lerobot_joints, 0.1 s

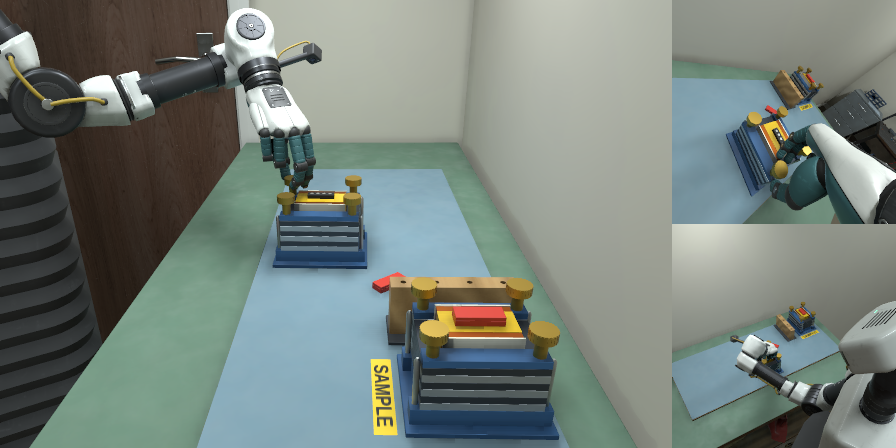R joints 20 7 83 -31 -99 81, 461 -384 121, 0 0 -100, 2 -100 0, 30, tips 14 24 124, 24 69 125, 7 70 125, -10 41 64, -22 40 58. Torso joints 449. Base. Camera 146 -1115 398, 43 80 -41, 88 -48 -1
{"j1.pos": 19.9, "j2.pos": 6.8, "j3.pos": 82.8, "j4.pos": -31.1, "j5.pos": -99.0, "j6.pos": 80.8, "grip.pos": 32, "thumb_x.pos": 14.5, "thumb_y.pos": 24.0, "thumb_z.pos": 124.1, "index_x.pos": 23.7, "index_y.pos": 69.3, "index_z.pos": 125.4, "middle_x.pos": 6.8, "middle_y.pos": 69.7, "middle_z.pos": 125.3, "ring_x.pos": -10.2, "ring_y.pos": 41.3, "ring_z.pos": 63.7, "little_x.pos": -21.9, "little_y.pos": 39.6, "little_z.pos": 57.9, "t1.pos": 449.5, "forward.pos": 0.0, "left.pos": 0.0, "turn_left.pos": 0.0}

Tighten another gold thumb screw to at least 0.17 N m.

{"j1.pos": 19.3, "j2.pos": 7.0, "j3.pos": 83.7, "j4.pos": -30.7, "j5.pos": -98.0, "j6.pos": 79.1, "grip.pos": 32, "thumb_x.pos": 14.7, "thumb_y.pos": 24.2, "thumb_z.pos": 124.1, "index_x.pos": 23.7, "index_y.pos": 69.2, "index_z.pos": 125.4, "middle_x.pos": 6.7, "middle_y.pos": 70.3, "middle_z.pos": 125.4, "ring_x.pos": -10.2, "ring_y.pos": 41.3, "ring_z.pos": 65.5, "little_x.pos": -21.7, "little_y.pos": 39.6, "little_z.pos": 58.1, "t1.pos": 449.5, "forward.pos": -0.1, "left.pos": -0.1, "turn_left.pos": 0.0}
